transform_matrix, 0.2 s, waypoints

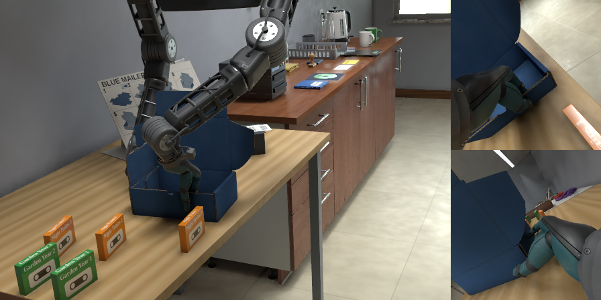R 275 -127 57, 45 84 -30, 89 -40 23, 52, tips 15 1 125, 15 93 125, 6 44 75, -10 40 67. L 424 28 43, 14 -4 -99, 98 -17 14, 0, tips 16 -38 124, 22 -50 126, 5 -49 124, -12 -46 121. Base. Camera 1730 561 644, -90 -29 -31, -29 96 -7
right matrix: -0.078 0.888 0.453 0.275 0.368 -0.397 0.841 -0.127 0.926 0.232 -0.296 0.057; gripper: 0.052; thumb: 0.015 0.001 0.125; index: 0.015 0.093 0.125; middle: 0.006 0.044 0.075; ring: -0.010 0.040 0.067
left matrix: 0.171 0.975 0.139 0.424 0.985 -0.167 -0.042 0.028 -0.017 0.144 -0.989 0.043; gripper: 0.000; thumb: 0.016 -0.038 0.124; index: 0.022 -0.050 0.126; middle: 0.005 -0.049 0.124; ring: -0.012 -0.046 0.121
base: 0.000 0.000 0.000

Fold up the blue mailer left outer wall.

right matrix: -0.162 0.877 0.452 0.288 0.314 -0.388 0.867 -0.128 0.935 0.283 -0.213 0.070; gripper: 0.051; thumb: 0.015 0.002 0.125; index: 0.015 0.091 0.125; middle: 0.006 0.044 0.074
left matrix: 0.166 0.975 0.146 0.424 0.986 -0.162 -0.039 0.029 -0.014 0.151 -0.988 0.036; thumb: 0.020 -0.077 0.102; index: 0.018 -0.025 0.113; middle: 0.005 -0.038 0.119; ring: -0.011 -0.041 0.119
